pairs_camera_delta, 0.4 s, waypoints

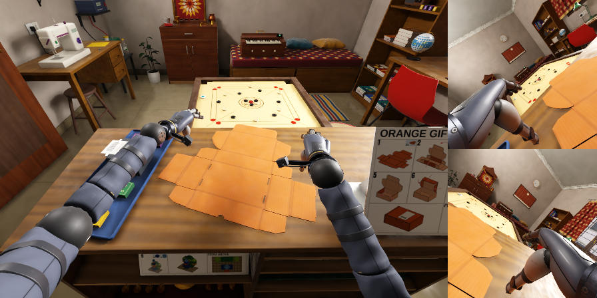R 276 11 704, 13 27 95, 19 -95 24, 96, tips 15 -12 123, 21 106 124, 4 106 125, -13 107 122, -28 104 102. L -114 -77 809, 25 30 92, -35 91 -20, 96, tips 15 12 123, 21 -106 124, 4 -106 125, -13 -107 122, -28 -104 102. Base. Head 0 40. Camera 555, 0 -77 -64

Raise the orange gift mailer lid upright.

R: position x=+6 y=+16 z=+40 rotation rx=+0.1 ry=+0.0 rz=+0.0 thumb thumb_x=+0 thumb_y=+0 thumb_z=+0 index index_x=+0 index_y=+0 index_z=+0 ring ring_x=+0 ring_y=+0 ring_z=+0 | L: position x=+7 y=+15 z=+41 rotation rx=+0.1 ry=-0.1 rz=-0.1 | base forward=+0 left=+0 turn_left=+0.0
